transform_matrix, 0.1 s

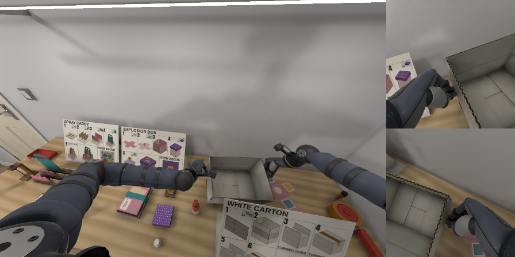R 574 -226 972, -46 31 -83, 89 20 -42, 0, tips 12 49 122, 21 50 125, 3 52 125, -13 51 121, -27 53 109. L 507 62 972, 22 -36 -91, -96 -23 -14, 0, tips 13 -49 121, 21 -47 124, 5 -50 125, -13 -51 122, -28 -53 110. Base. Camera 133 23 1568, 75 21 -63, 27 -96 0
right matrix: -0.038 0.886 -0.462 0.574 0.931 0.200 0.307 -0.226 0.364 -0.418 -0.832 0.972; gripper: 0.000; thumb: 0.012 0.049 0.122; index: 0.021 0.050 0.125; middle: 0.003 0.052 0.125; ring: -0.013 0.051 0.121; little: -0.027 0.053 0.109
left matrix: 0.153 -0.963 0.220 0.507 -0.906 -0.226 -0.357 0.062 0.394 -0.145 -0.908 0.972; gripper: 0.000; thumb: 0.013 -0.049 0.121; index: 0.021 -0.047 0.124; middle: 0.005 -0.050 0.125; ring: -0.013 -0.051 0.122; little: -0.028 -0.053 0.110
base: 0.000 0.000 0.000

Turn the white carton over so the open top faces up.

right matrix: 0.023 0.823 -0.568 0.579 0.941 0.175 0.291 -0.219 0.339 -0.541 -0.770 0.971; thumb: 0.020 0.079 0.104; index: 0.019 0.030 0.115; middle: 0.005 0.044 0.120
left matrix: 0.191 -0.977 0.090 0.516 -0.895 -0.211 -0.393 0.063 0.403 -0.006 -0.915 0.971; thumb: 0.019 -0.076 0.105; index: 0.019 -0.031 0.116; middle: 0.005 -0.041 0.120; ring: -0.013 -0.051 0.121
